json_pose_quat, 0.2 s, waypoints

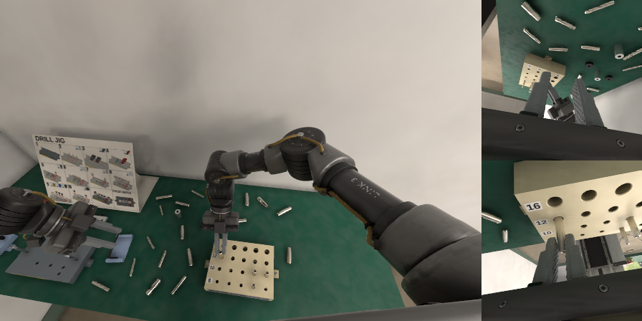R 334 43 89, -65 8 -76, -13 -99 0, 11. L 350 330 209, 0 -58 -82, 100 0 0, 30. Base. Camera 130 -5 725, 68 -5 -73, -8 -100 0
{"right": {"position": [0.334, 0.043, 0.089], "rotation": [0.021, -0.935, 0.059, 0.348], "gripper": 0.011}, "left": {"position": [0.350, 0.330, 0.209], "rotation": [0.212, 0.674, 0.674, -0.215], "gripper": 0.030}, "base": [0.000, 0.000, 0.000]}

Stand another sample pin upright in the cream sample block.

{"right": {"position": [0.335, 0.043, 0.078], "rotation": [0.024, -0.936, 0.058, 0.347], "gripper": 0.000}, "left": {"rotation": [0.209, 0.672, 0.677, -0.214]}, "base": [0.000, 0.000, 0.001]}
